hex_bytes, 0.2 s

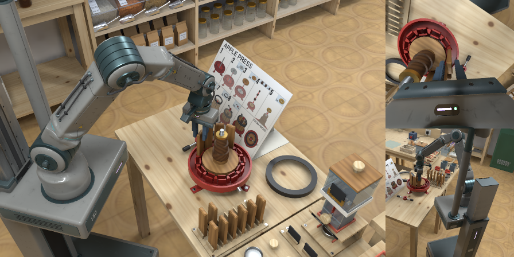R 22 969 965, 0 100 0, -88 0 47, 24. Base. Camera 1936, 0 70 72, 100 0 0

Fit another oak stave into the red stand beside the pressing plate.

8047FD7F5800800800C83800800800
